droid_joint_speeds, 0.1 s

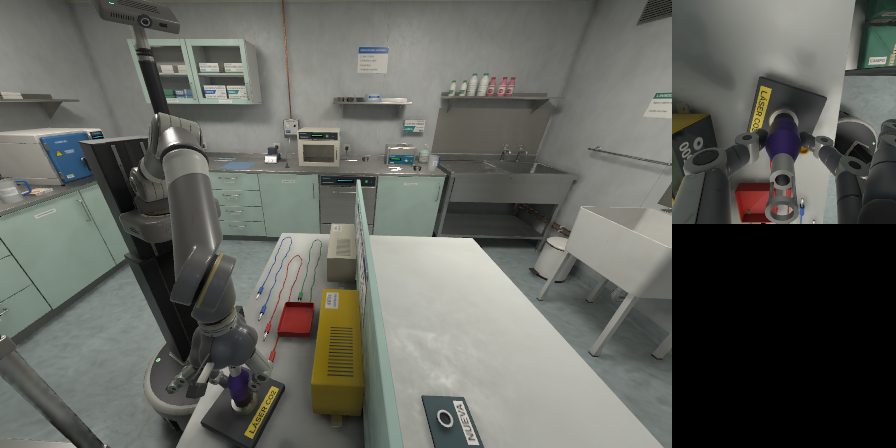R joints 9 57 -23 67 3 70 104, 709 -254 979, 1 0 -100, -92 -39 -1, 37, tips 0 -32 175, 30 123 159, 0 28 178, -30 122 159. Torso joints 855. Base. Camera 1028 -416 1506, -42 78 -46, 88 48 1

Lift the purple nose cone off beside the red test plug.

[0.08, -0.02, 0.13, 0.01, -0.11, -0.03, -0.42, 0.86, 0.000, -0.041, 0.017, 0.000, -0.017, 0.006, 0.000, 0.070, 0.038, 0.000, -0.030, 0.018, 0.000, 0.000, 0.000, 0.00]
